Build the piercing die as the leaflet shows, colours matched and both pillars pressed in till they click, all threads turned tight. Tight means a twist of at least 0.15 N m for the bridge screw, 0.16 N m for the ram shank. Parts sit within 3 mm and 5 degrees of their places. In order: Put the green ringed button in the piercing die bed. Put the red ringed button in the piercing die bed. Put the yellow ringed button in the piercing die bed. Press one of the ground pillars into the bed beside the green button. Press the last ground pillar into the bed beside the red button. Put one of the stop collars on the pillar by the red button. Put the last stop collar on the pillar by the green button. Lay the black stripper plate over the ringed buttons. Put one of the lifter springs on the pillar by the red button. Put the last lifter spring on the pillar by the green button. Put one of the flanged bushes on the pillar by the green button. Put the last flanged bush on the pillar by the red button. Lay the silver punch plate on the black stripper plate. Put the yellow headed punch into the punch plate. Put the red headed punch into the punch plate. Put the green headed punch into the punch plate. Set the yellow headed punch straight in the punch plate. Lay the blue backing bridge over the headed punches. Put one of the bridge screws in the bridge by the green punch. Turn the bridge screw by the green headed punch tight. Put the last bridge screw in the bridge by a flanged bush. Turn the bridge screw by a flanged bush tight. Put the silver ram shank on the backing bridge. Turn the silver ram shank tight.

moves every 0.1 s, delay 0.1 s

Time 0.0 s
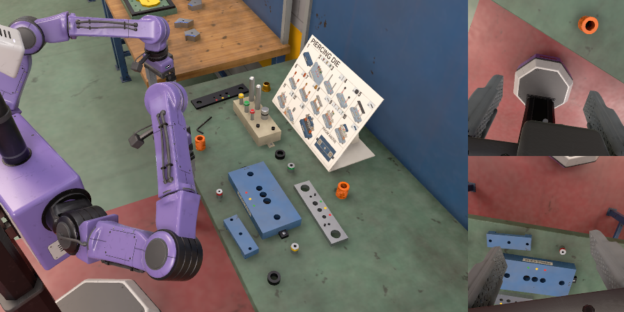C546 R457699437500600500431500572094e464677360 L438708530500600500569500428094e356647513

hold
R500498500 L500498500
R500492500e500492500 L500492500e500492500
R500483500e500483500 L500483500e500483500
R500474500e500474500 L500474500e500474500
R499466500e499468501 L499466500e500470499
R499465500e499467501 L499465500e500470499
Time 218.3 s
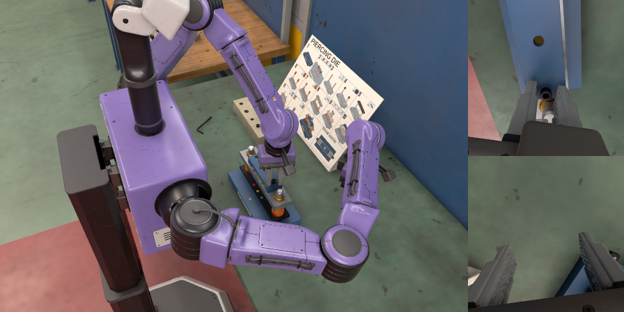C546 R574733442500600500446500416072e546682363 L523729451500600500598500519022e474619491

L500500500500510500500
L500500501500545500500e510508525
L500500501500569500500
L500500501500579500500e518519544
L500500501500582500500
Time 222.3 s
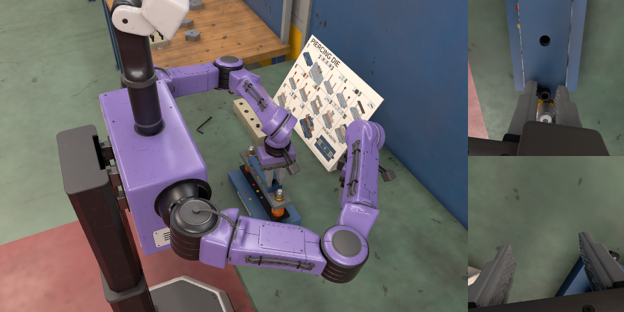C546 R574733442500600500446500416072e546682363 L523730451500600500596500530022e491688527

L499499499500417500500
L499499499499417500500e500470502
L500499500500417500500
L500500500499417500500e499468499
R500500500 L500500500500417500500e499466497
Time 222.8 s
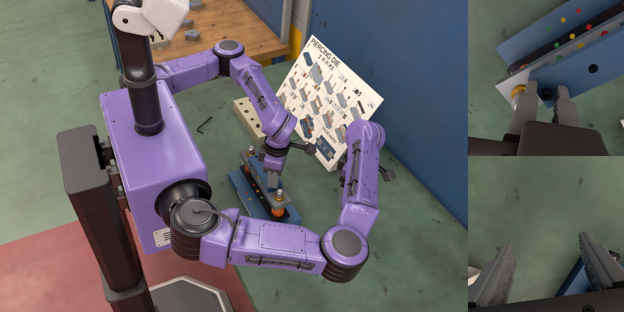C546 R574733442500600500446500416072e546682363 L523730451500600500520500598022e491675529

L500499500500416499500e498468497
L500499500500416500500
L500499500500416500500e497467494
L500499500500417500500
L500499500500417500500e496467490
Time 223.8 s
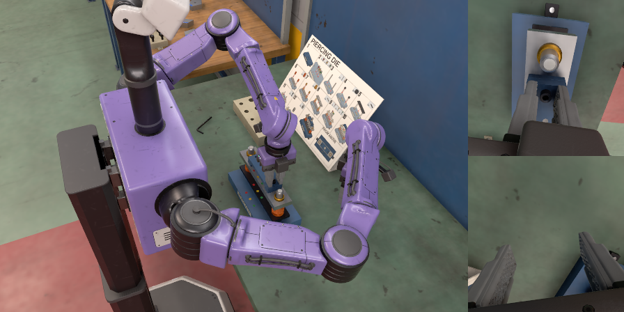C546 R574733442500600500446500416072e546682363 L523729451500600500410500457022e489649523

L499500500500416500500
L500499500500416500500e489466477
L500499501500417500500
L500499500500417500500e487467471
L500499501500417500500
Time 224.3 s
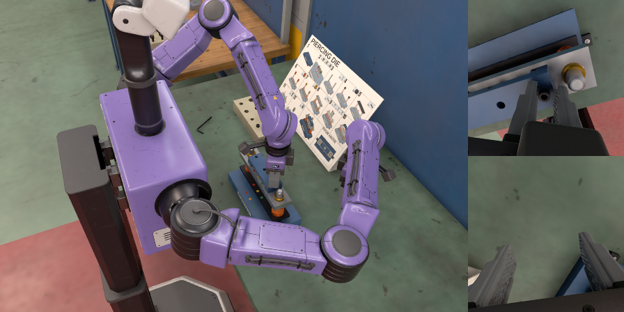C546 R574733442500600500446500416072e546682363 L523729451500600500498500400022e485636515

L500499500500417500500e485470466
L500499500500417499500
L500499500500417499500e484474462
L500500500500417499500
L500500500500417500500e483481460
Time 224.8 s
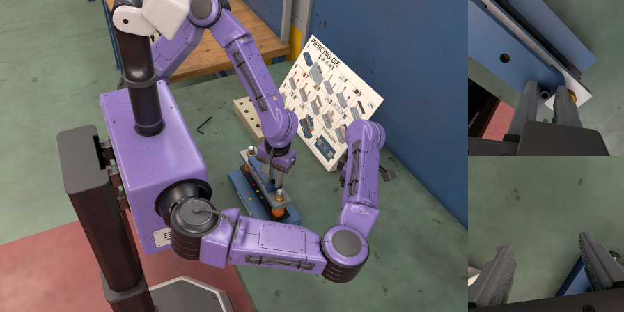C546 R574733442500600500446500416072e546682363 L523729451500600500588500453022e479623501

L500500500500421500500
L500499501500441500500
L501499500500469500479
L500500500500510500500e503502508
L500500500500545500500
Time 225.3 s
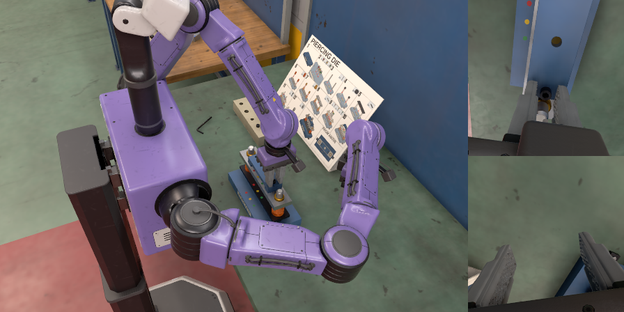C546 R574733442500600500446500416072e546682363 L523729451500600500591500542017e473618488

L500500500500569500500e516514539
L500500500500580500500
L500500500500583500500e519523544
L500500500500583500500
L501500500499583501500e518530542
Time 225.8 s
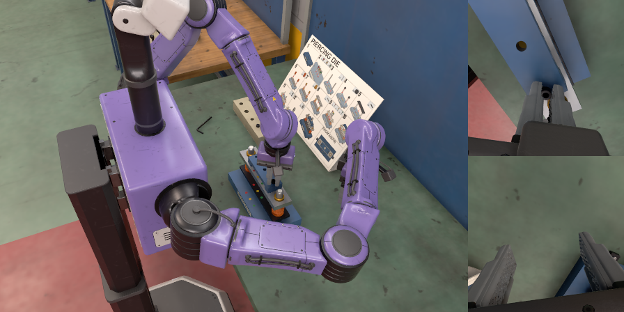C546 R574733442500600500446500416072e546682363 L522729451500600501594500467012e478622499

L501500500499583501500
L501500500499583501500e516535537
L501500500500583500500e514536533
L502500499500583500500
L502501499500584500500e512538527
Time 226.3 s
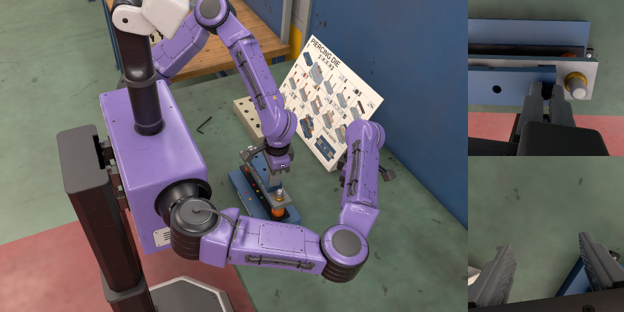C546 R574733442500600500446500416072e546682363 L522729451500600500513500401012e484634514

L502501499499584500500
L502501499499584500500e510538522
L502501499499583500500e508538520
L501501498500583500500
L501501498500583500500e507537513
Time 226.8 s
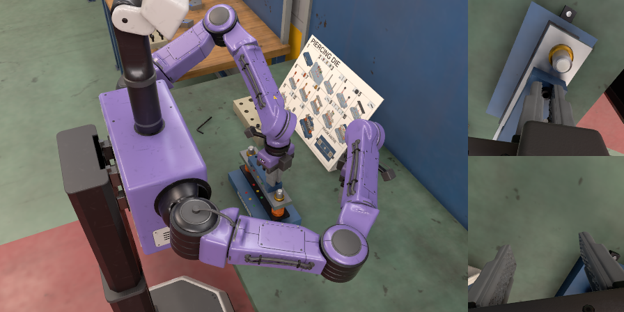C546 R574732443500600500446500416072e546682363 L522729451500600500417500445012e488648523

L501501498500584500500
L501501498500584501500e505538512
L501501498500584501500
L500501498500584501500e504538507
L500501498499584501500
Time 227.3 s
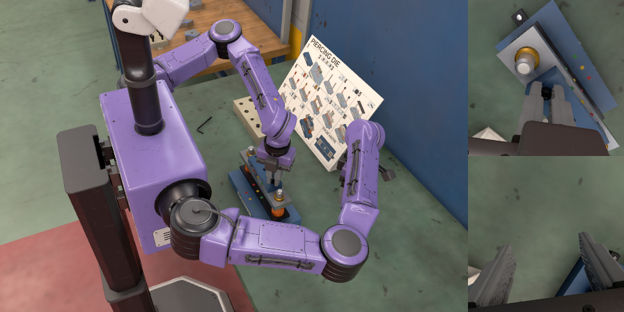C546 R574733442500600500446500416072e546682363 L523729451500600501413500550012e490661527

L500501498499584501500e502537505
L500501498499583501500
Re500499500 L500501499499583500500e501536501
L500501499500584500500e500535501
L500501499500584500500e500537498
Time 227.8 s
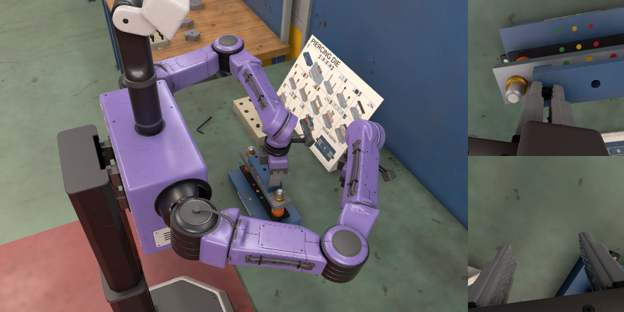C546 R574733442500600500446500416072e546682363 L523729451500600500517500599012e491676529

L500501499500584500500
L500501500500584500500e499537494
L500501500500580501500
L500501500500559501500
L500501500500535501500
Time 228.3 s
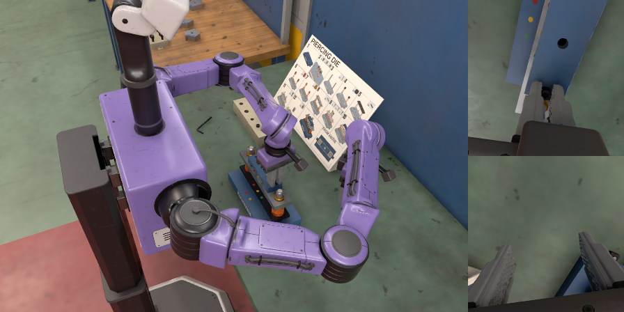C546 R574733442500600500446500416072e546682363 L523729451500600500592499540012e491687528

hold
L500501500500505500500
hold
hold
L501501500500475500510e501492501
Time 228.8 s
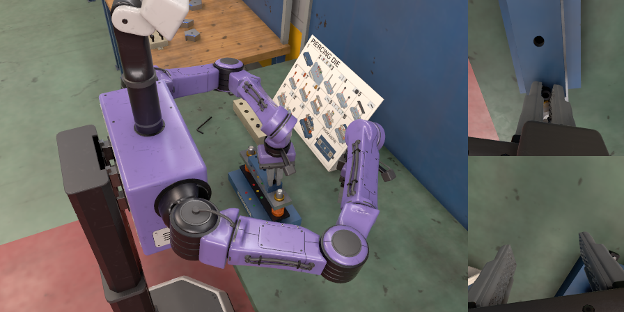C546 R574733442500600500446500416072e546682363 L522729451500600500600500510012e491690527

L501501500500450500500
L500500500500428500500e501473506
L499499500500419500500
L499499499499417500500e500467505
L499499499500416499500e500467502
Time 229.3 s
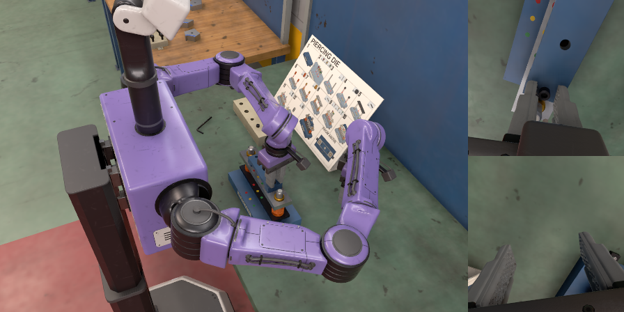C546 R575733442500600500446500416072e546682363 L523730451500600500577500564022e491684528

L500500500500416499500
L500499500500416500500e499467500
L500499500499416500500
L500499500499416500500e498468497
L499499500500416500500
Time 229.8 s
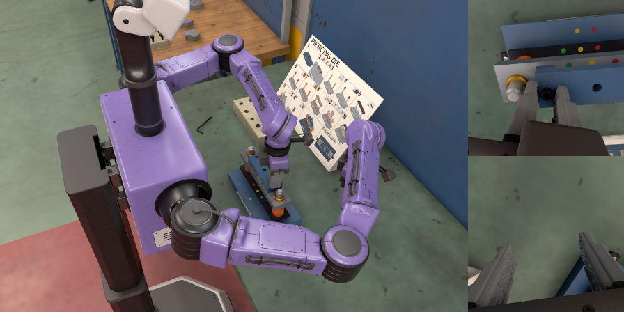C546 R575733442500600500446500416072e546682363 L523730451500600500477500597022e491671528

L499500500500416500500e497468494
L500499500500416500500
L500500500500416500500e496468491
L500499500500416500500
L500499500500416500500e495467487
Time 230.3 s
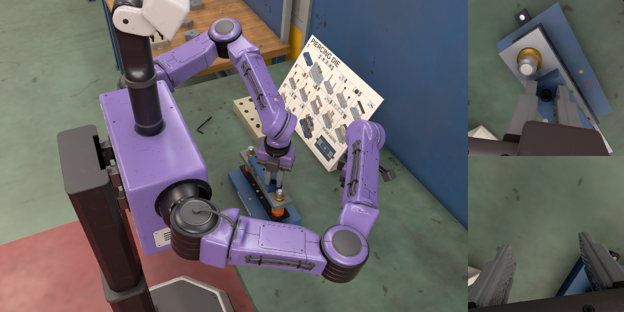C546 R574733442500600500446500416072e546682363 L523729451500600500402500522022e490657526

L500499500500417500500
L500499500500417500500e492466484
L500499500500416500500e491466482
L500499500500416500500
L500499501500416500500e489465477
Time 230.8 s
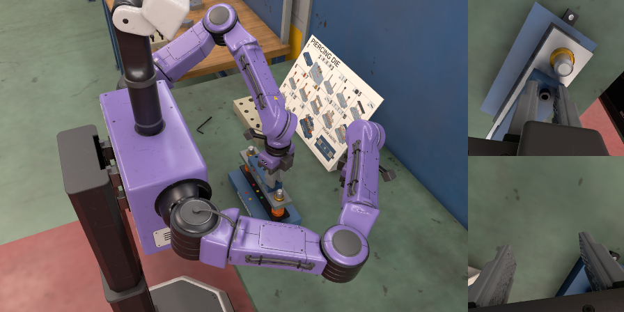C546 R574733442500600500446500416072e546682363 L523729451500600500437500423022e487644520

L500499501500416499500e488465474
L500500500500416499500
L500500500500416500500e486468468
L500500500500416500500e485469465
L500499500500416500500
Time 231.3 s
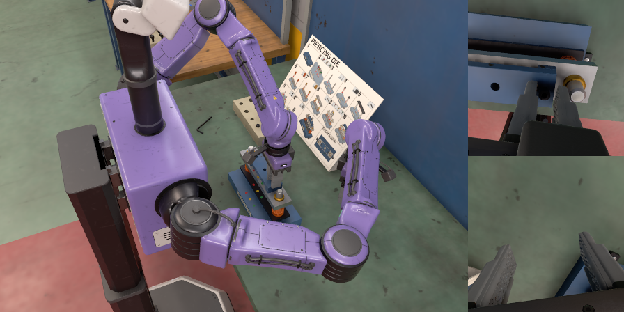C546 R574733442500600500446500416072e546682363 L523729451500600500542500409022e483630510

L500499500500416500500e483473462
L500499500500416499500
L500499500500416499500e482480460
L500499500500421499500
L500499501500441500500
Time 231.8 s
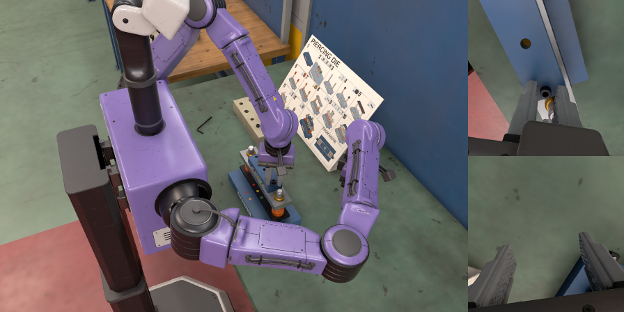C546 R574733442500600500446500416072e546682363 L523729451500600500600500498022e476620495

L500500501500470500479
L500500501500510500500
L500500500500544500500e511509524
L500500500500568500500
L500500500500578500500e519520543
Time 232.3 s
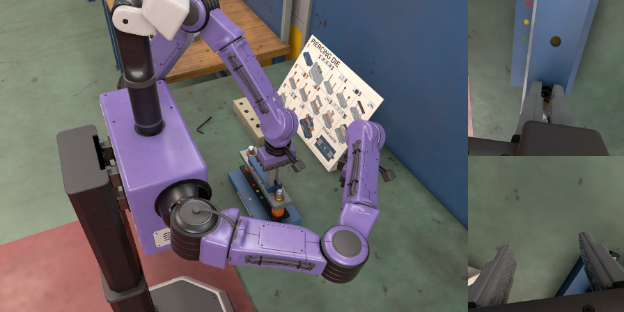C546 R574733442500600500446500416072e546682363 L523729451500600500595500531012e473618490

L500500500500582500500
L500500500500582501500e518527543
L500500500500582501500
L501500500499582501500e517532539
L501500500499582501500e516534536
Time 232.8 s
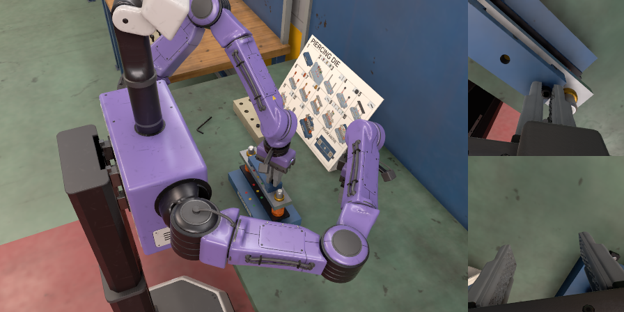C546 R574733442500600500446500416072e546682363 L522729451500600501574500432012e480626505

L501500500500582501500
L501500499500582500500e513536529
L501500499500583500500
L501500499499583500500e511538525
L501500499499583500500
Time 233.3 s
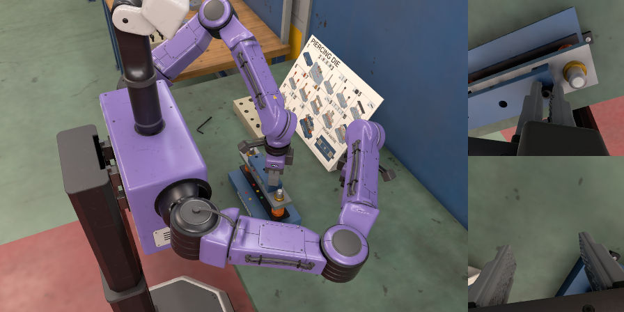C546 R574733442500600500446500416072e546682363 L522729451500600501474501403012e486639518

L501500499499582500500e509538519
L501500498500582500500
L501500498500582500500e507538514
L501500498500582500500
L501500498499583500500e505538512
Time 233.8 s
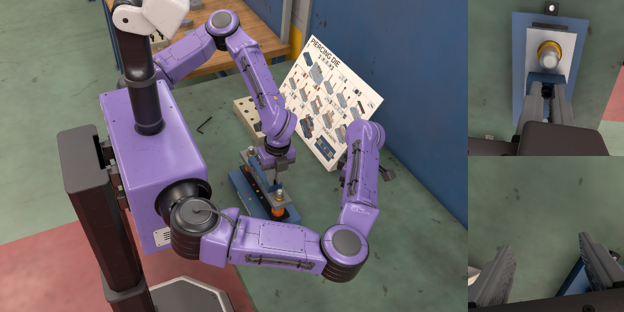C546 R574733443500600500446500416072e546682363 L522729451500600501402500479012e489652525

L501500498499583500500
L501500498499583501500e504537508
L500500498500582501500
L500500498500582500500e503535503
L500500498500579500500
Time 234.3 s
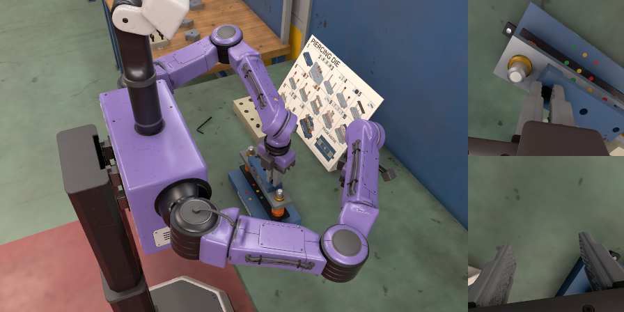C546 R574733442500600500446500416072e546682363 L523729451500600500437500577012e491666528

L500500499500559500500
Le501517500
L500500499
hold
hold
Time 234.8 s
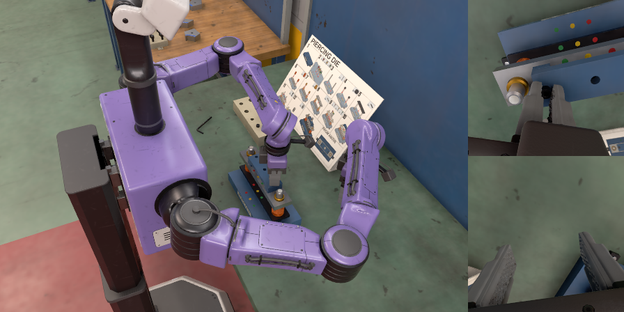C546 R574733442500600500446500416072e546682363 L523729451500600500504500600012e491674529

hold
L499500499500520500500
L500500499500536500500
L500500499500537500500
L500500499500525501500
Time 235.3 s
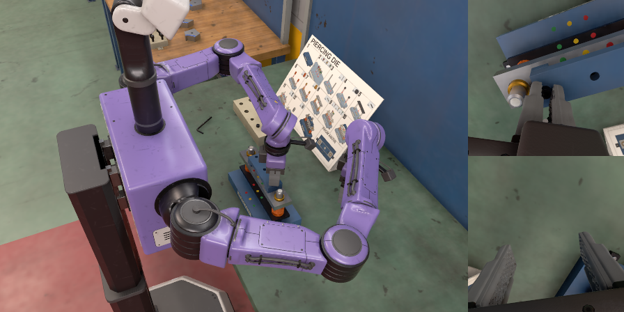C546 R574733442500600500446500416072e546682363 L523729451500600500518500598012e491676529

hold
hold
hold
hold
L500500500500519500500e500513499
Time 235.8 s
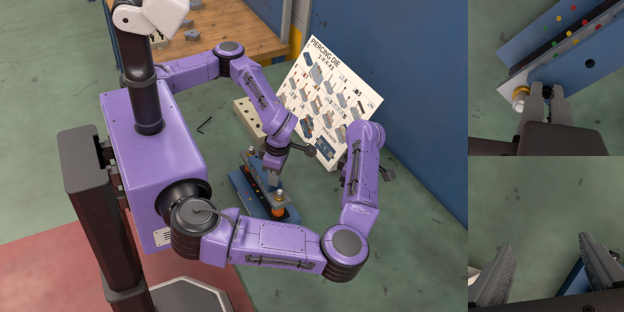C546 R574733442500600500446500416072e546682363 L523729451500600500539500592011e491677528

L500500500500535500500
L500500500500537500500
hold
hold
hold
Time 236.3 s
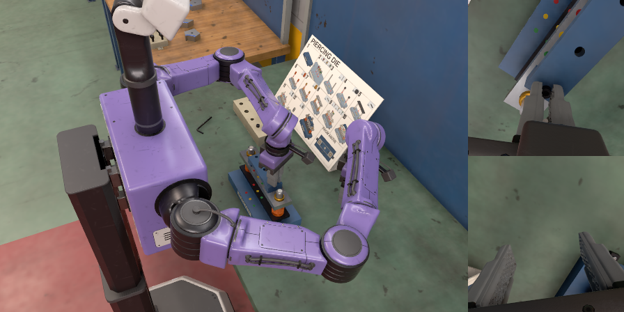C546 R574733442500600500446500416072e546682363 L523729451500600500566500575011e491682528

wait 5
L500501501
hold
hold
L500501501500520500500
L500501501500537500500e499516498
L500501501500538500500
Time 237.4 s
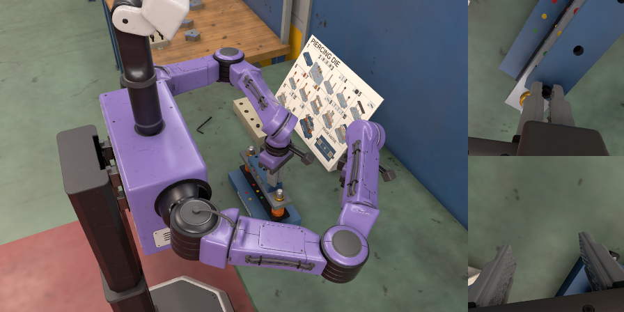C546 R574733442500600500446500416072e546682363 L523729451500600500569500572011e491682528

L500500501500526500500
hold
hold
hold
hold
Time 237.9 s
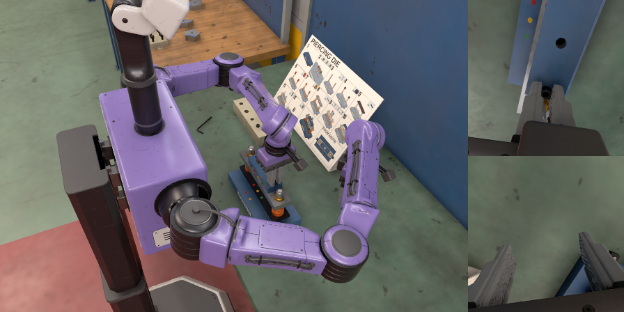C546 R574733442500600500446500416072e546682363 L522729451500600500589500546012e491686528

L501500501500501500517
hold
hold
hold
L500499500
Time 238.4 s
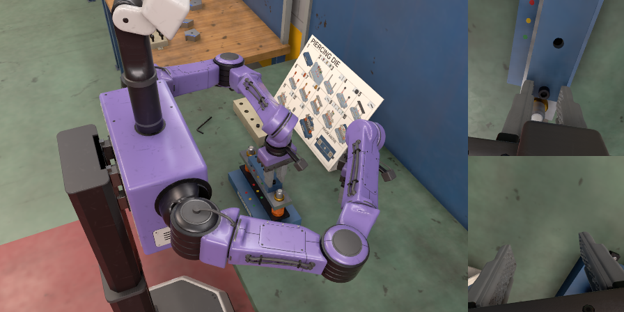C546 R575733442500600500446500416072e546682363 L523729451500600500589500545029e491686528

L499491501500499500500
L499483505500495500500
L498481524500478499500e489481519
L496485545500459500508e475479536
L494494566500442500500e459480551
L493502577500432500500e449481555
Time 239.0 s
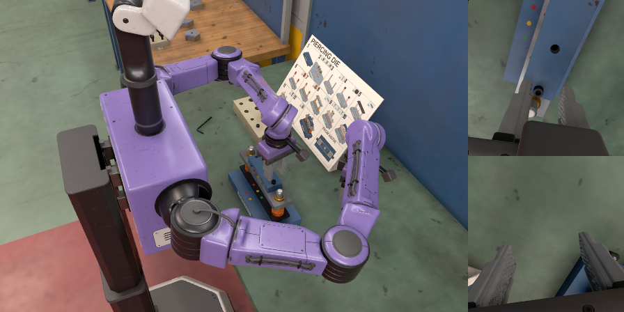C546 R575733442500600500446500416072e546682363 L523724456500600500581500559037e489682532

L493510582500428500500e443486552
L493514583500426500500e439490547
L493518582500426500500e438495541
L493521582500427500500e439498533
L492525581500428500500e440503526
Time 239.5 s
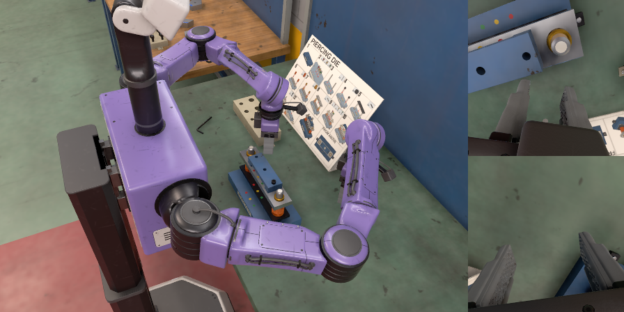C546 R574733442500600500446500416072e546682363 L521727486500600500500500600037e468677552

L493528581500428500500e445505520
L493530580500429501500e450506515
L493531579501429501500e455506511
L493531578501430501500
L493530575501433500500
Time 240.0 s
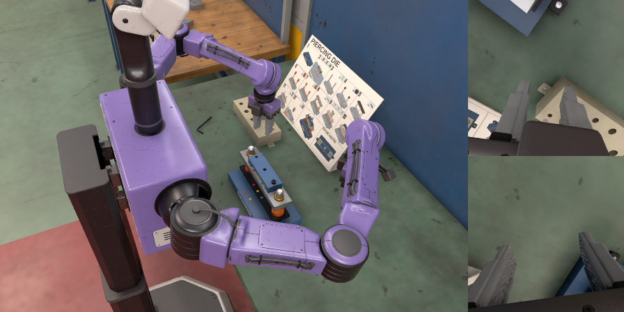C546 R574733442500600500446500416072e546682363 L518738517500600499418501558037e446678561

L494525563501444500500
L495519547501458500500
L497511528501475500500
hold
hold
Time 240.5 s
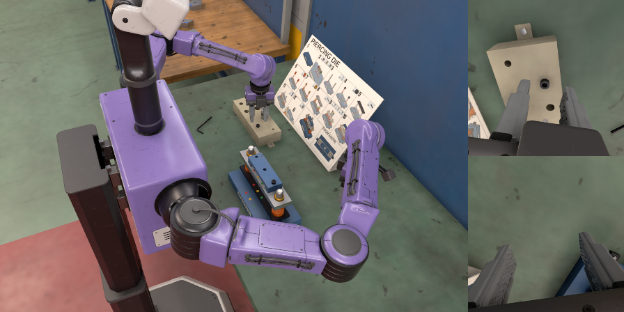C546 R574733443500600500446500416072e546682363 L517747540500600500401500490037e437679562

hold
hold
hold
L500505500
L500511500
L500518500
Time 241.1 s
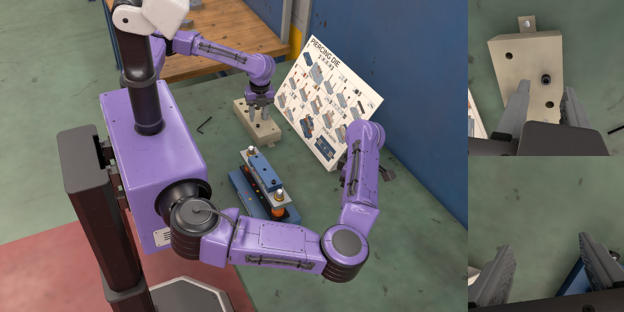C546 R574733442500600500446500416072e546682363 L516749542500600500401500486037e437679562

L500521500
L500520500
L500517500
L500511499
hold
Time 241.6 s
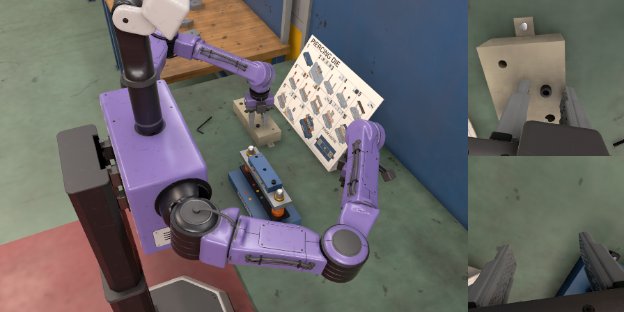C546 R574733442500600500446500416072e546682363 L517755542500600500401500486037e438681562

hold
hold
L500500500499500500463
hold
hold
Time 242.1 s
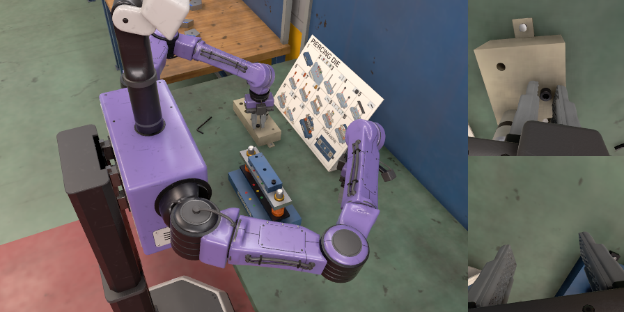C546 R574733442500600500446500416072e546682363 L517756541500600500401500486012e438681562

hold
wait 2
L500491500
L500480500e495497501
L500462500e493493501
L500450497500497500500
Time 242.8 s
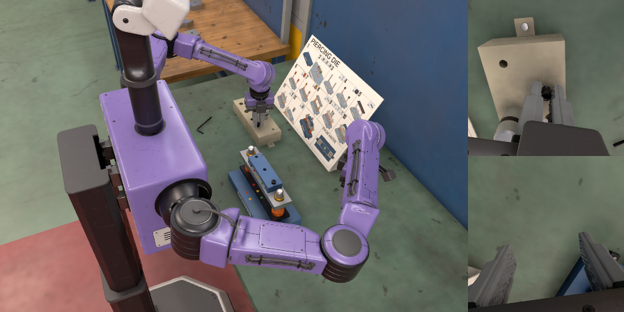C546 R574733442500600500446500416072e546682363 L517753542500600500401500486012e437680562

L499445485500482500500
L498449471500465500500
L497458456500448500500
L496465447500437500500e515485498
L496470442500431501500
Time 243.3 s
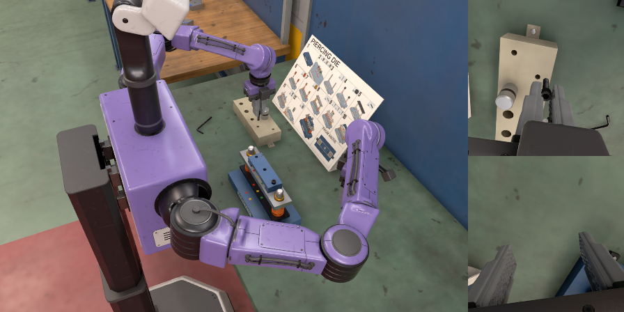C546 R574733442500600500446500416072e546682363 L516735533501600500412501453012e437675562

L495472440500428501500
L495473440499427500500
L495472440499426500500e529471490
L495472440499426500500e529468488
L495473440499426500500e531463484
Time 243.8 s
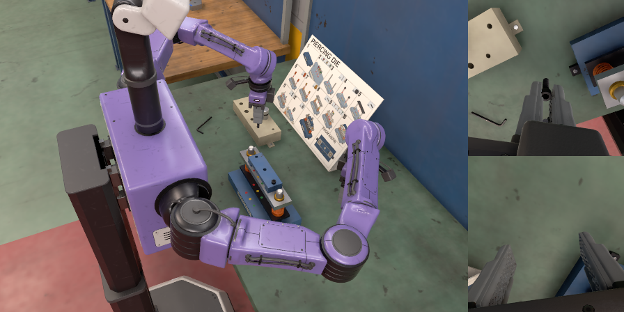C546 R574733442500600500446500416072e546682363 L514724510500600500487500401012e445667560

L496474441499427500500e532458479
L496475443499430500500e529457477
L496480452499441500500e524463478
L497486462500454500500e519471481
L498493471500464500500
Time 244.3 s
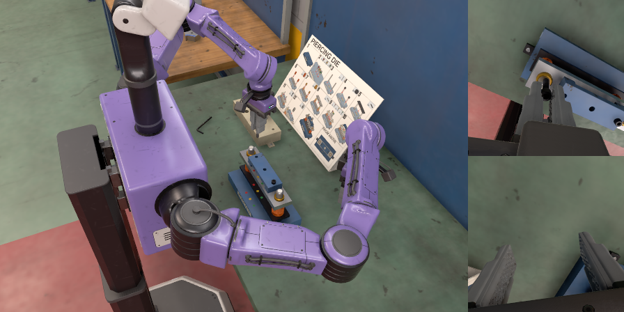C546 R575733442500600500446500416072e546682363 L512714489500600500570500428012e457652553

L498497475499469500500
L498501479499473500500
L499503481499477500500
L499510485500482500500e511495491
L499515488500486500500
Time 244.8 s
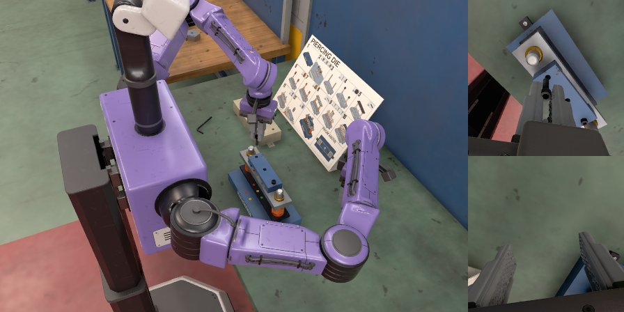C546 R574733442500600500446500416072e546682363 L512714480500600500592500460012e462644547

L499515493500491500500
hold
hold
hold
hold
